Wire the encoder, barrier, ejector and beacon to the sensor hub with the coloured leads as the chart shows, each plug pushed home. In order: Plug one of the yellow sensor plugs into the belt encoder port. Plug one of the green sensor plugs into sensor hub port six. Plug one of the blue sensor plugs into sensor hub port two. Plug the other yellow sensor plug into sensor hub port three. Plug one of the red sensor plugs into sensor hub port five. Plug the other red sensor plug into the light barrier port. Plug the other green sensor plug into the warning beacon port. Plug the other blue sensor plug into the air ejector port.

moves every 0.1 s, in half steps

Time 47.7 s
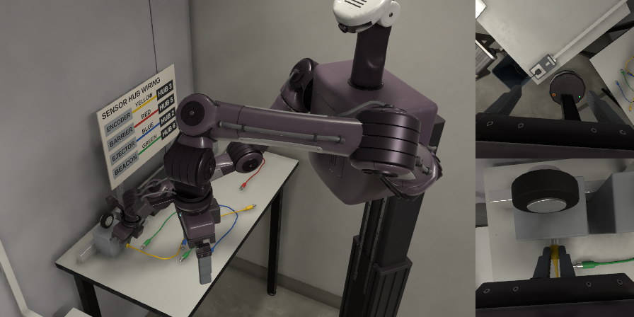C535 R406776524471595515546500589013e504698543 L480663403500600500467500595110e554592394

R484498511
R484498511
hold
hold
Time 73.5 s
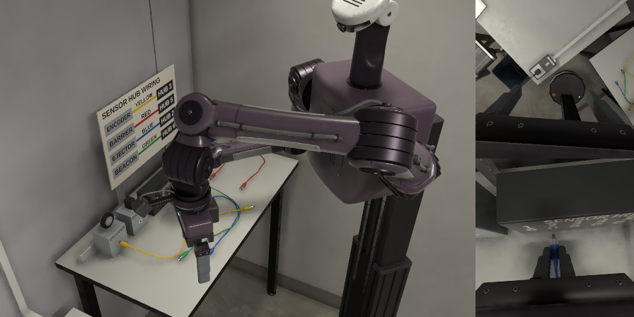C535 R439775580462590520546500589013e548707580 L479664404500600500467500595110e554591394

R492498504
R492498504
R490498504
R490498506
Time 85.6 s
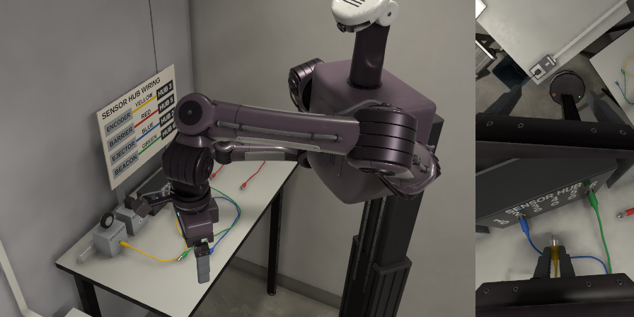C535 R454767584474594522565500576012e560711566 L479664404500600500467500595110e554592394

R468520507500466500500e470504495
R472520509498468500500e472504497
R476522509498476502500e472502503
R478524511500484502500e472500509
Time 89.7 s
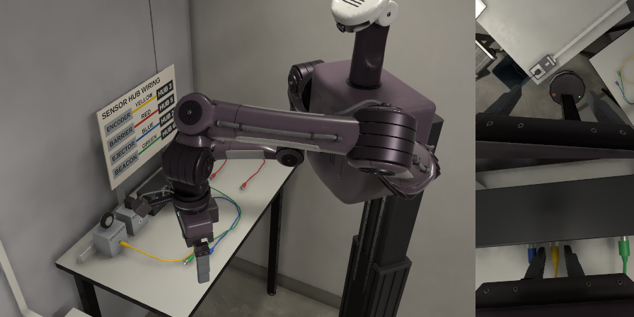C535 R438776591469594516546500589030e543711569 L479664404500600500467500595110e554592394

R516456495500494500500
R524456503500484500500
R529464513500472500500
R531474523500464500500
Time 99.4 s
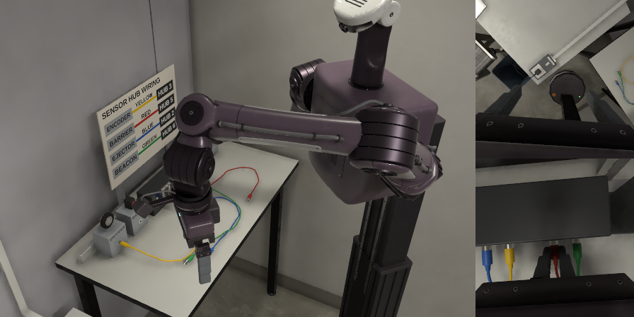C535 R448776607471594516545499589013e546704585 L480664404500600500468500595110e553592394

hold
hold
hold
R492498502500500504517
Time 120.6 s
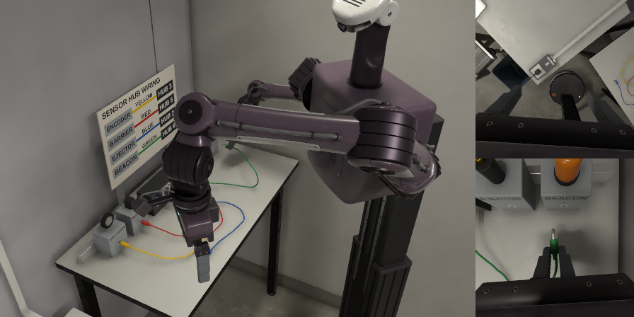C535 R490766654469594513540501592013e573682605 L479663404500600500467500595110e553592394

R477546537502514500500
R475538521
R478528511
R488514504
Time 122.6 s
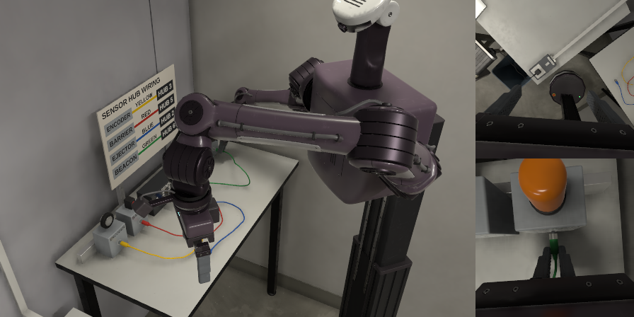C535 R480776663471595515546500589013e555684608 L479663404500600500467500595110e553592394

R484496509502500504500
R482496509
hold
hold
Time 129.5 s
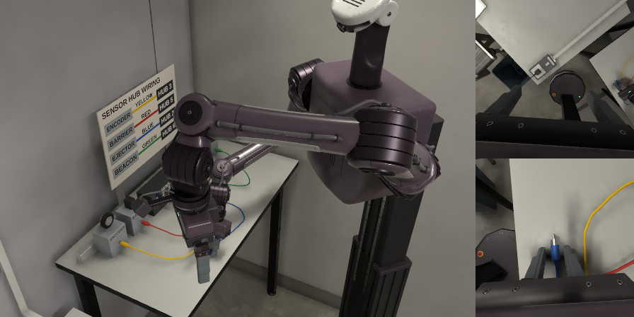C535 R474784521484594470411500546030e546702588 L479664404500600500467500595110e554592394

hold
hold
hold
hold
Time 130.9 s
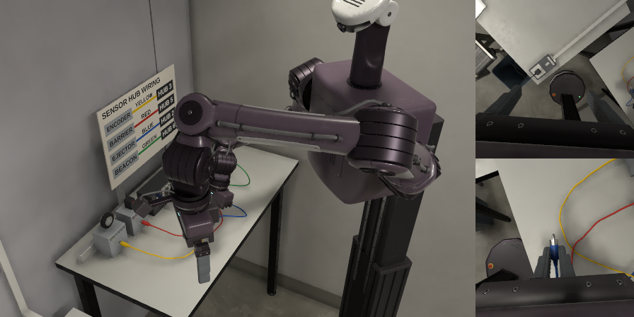C535 R475757534475594475428500569013e553698595 L479664404500600500467500595110e554592394

R503434586500536498500e514456550
R504456598500536498500e522450551
R504474606500536500500
R506488608500536500500
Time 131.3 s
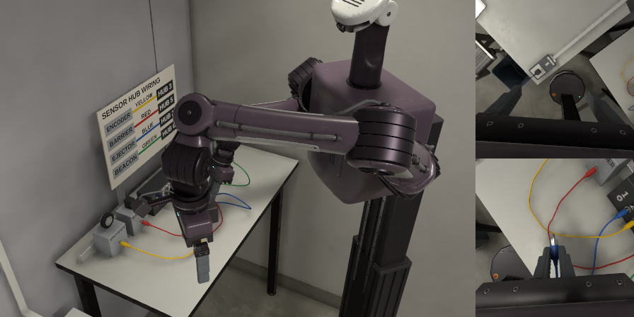C535 R475749556470594482449500586013e560689604 L479664404500600500467500595110e553592394

R506496608500536500500
R506500610502538500500
R506500610502538500500
R506500610502536500500
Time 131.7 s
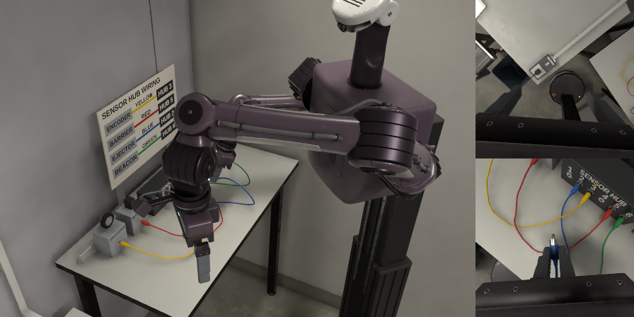C535 R476749577467594490472500596013e571685604 L479663404500600500467500595110e553592394

R506502610500536500500
R504508610500536500500
R506514610502536500500
R506522606502538502500
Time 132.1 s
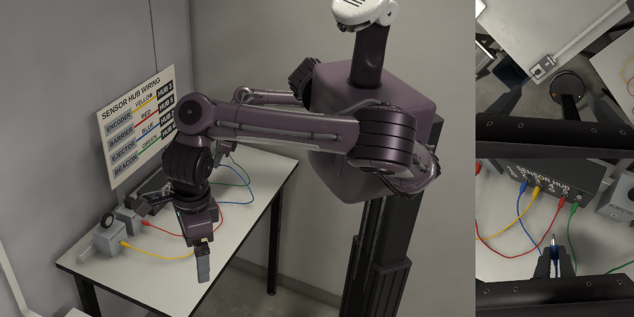C535 R477751604466594501503500600013e576684602 L479664404500600500467500595110e553592394

R506532604502538502500
R504542600502536500500
R499550592500536500500
R489556580500534500500
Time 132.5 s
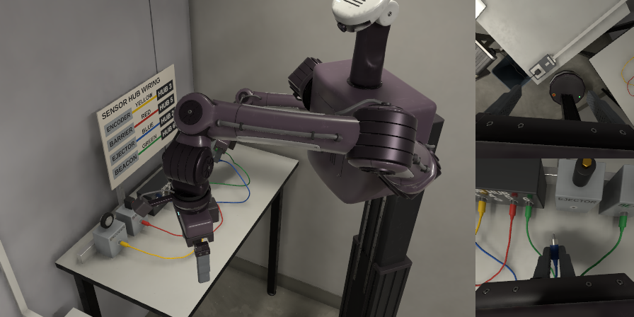C535 R477762626467594510531501595013e574687601 L479664404500600500467500595110e553592394

R481560569502530500500
R474556549502524500500
R469546529502516500500
R473534515502508500500
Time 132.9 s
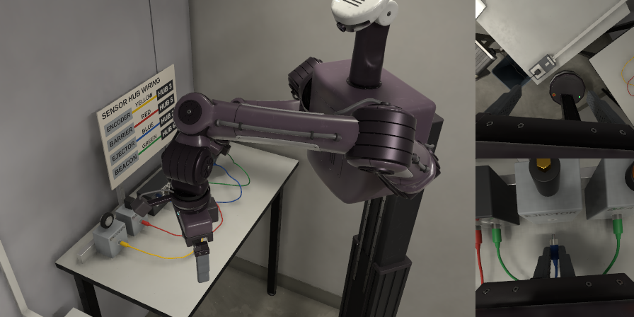C535 R471774636470594515545500589013e564690601 L479664404500600500467500595110e553592394

R480524509
R492512504
hold
hold
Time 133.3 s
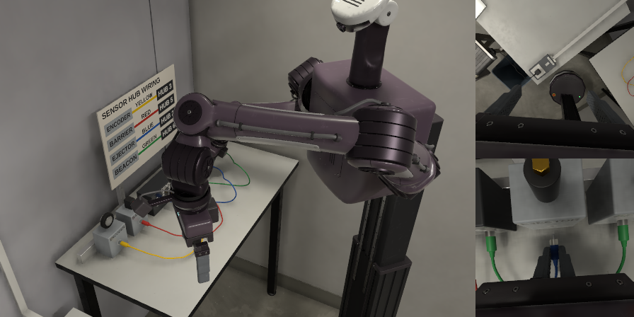C535 R469776637470594516546500589013e560691601 L479664404500600500467500595110e553592394

hold
hold
hold
R494496500
R490496504
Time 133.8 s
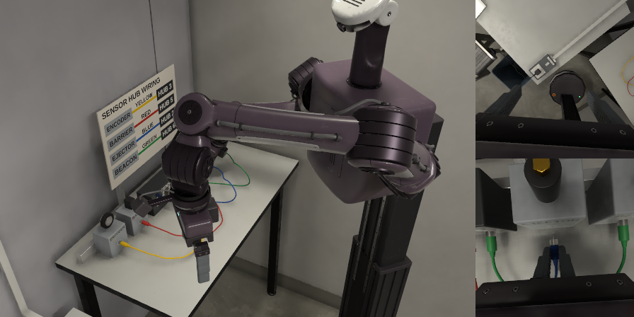C535 R468776637470594516546500589013e560691601 L479664404500600500467500595110e553592394

R490498504
R492498504500500502500
R492496504
R492496504
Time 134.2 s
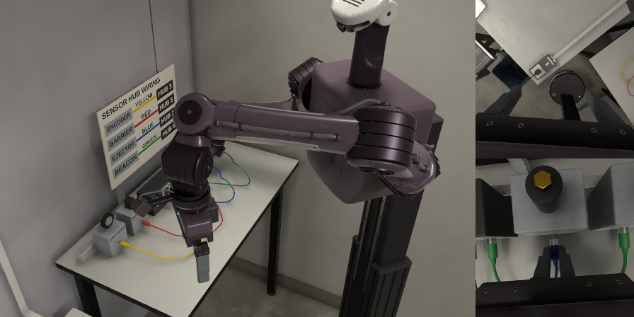C535 R466776638469594515545500589013e557691602 L479664404500600500467500595110e553592394

R490498504
R488498506
R484498507
R482498509
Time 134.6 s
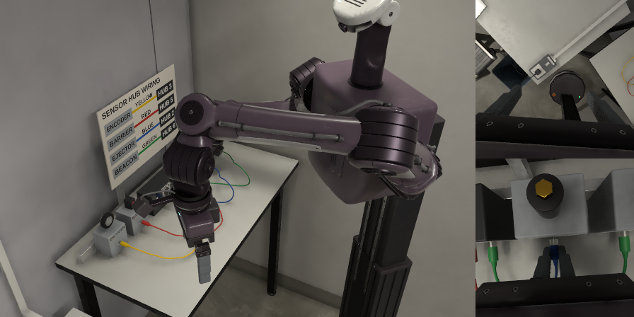C535 R465776639470594515545500589013e554691602 L480663404500600500467500595110e553592394

R480498511
R482498509
R484498509
hold
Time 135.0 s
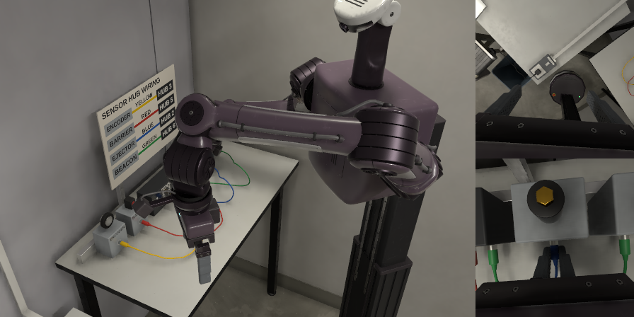C535 R464776639471594515545500589013e552691602 L480664404500600500468500595110e553592394

hold
hold
R492498504502500504517
R498498502
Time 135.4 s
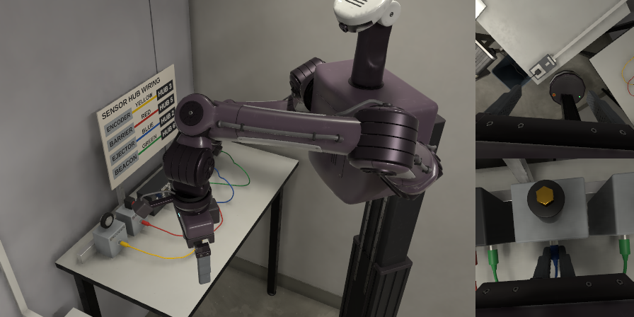C535 R464776639471594515545500589013e553691602 L479664404500600500467500595110e553592394

R500498500
hold
hold
hold
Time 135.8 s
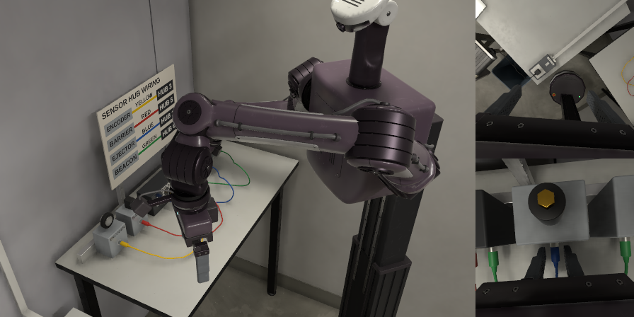C535 R463776639470594516545500589030e554691602 L479664404500600500467500595110e553592394

R504496498
hold
hold
hold
hold
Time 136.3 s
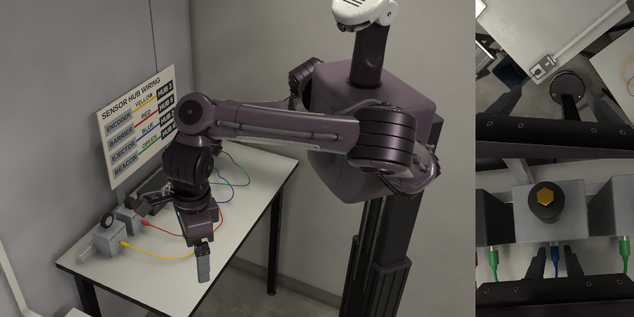C535 R464776639469594516545500589030e554691602 L479663404500600500467500595110e553592394

R506478498
R512456494500500500540
R524440487500500500540
R537432481500500500540
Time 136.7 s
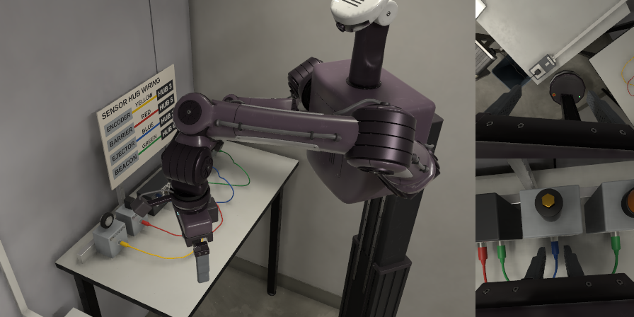C535 R466768638469594516545500589030e559690603 L479664404500600500467500595110e553592394

R555434472500500500540
R567444465500500500540
R573454465500500500540e567490485
R571460465500500500540
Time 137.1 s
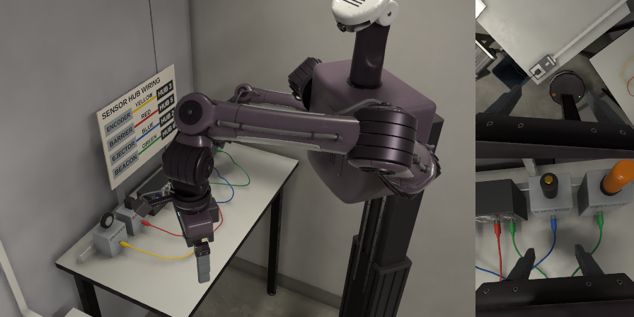C535 R479756632469594516545500589074e574688600 L479664404500600500467500595110e553592394

R563466468498500500536
R553472472
R543480478
R531486483
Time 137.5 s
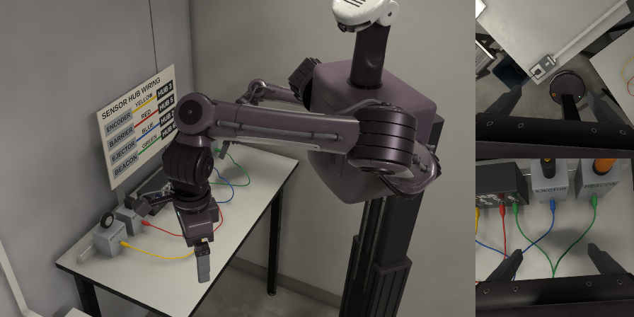C535 R491750626469594516545500589110e585686595 L479664404500600500467500595110e553592394

R518492491
hold
hold
hold
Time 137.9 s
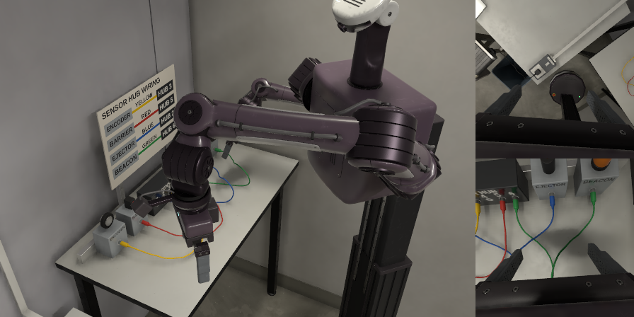C535 R492749625469594515546500589110e586686595 L479664404500600500467500595110e553592394

R502498498
hold
hold
hold
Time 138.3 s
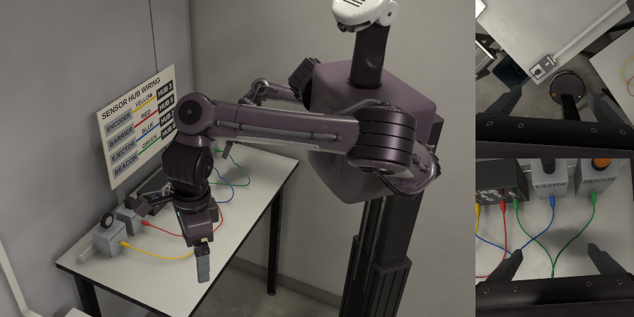C535 R492749625469594515546500589110e586686595 L479664404500600500467500595110e553592394

hold
hold
hold
hold
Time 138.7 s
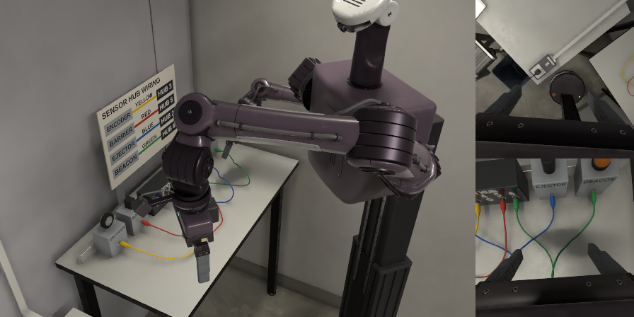C535 R492749624469594515545500589110e586686595 L479664404500600500467500595110e553592394

done
